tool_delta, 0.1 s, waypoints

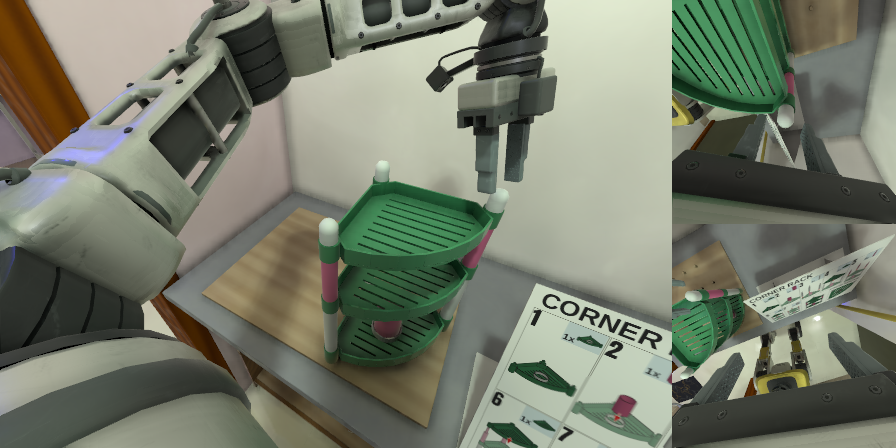R 306 45 113, 0 100 0, 76 0 -65, 110. L 217 183 319, 17 95 -27, 86 -1 51, 46. Base. Head 40 39. Camera 552, 0 63 77, 100 0 0

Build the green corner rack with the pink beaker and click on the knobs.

R500500500 L510482467499510500524 B500500500 E498499
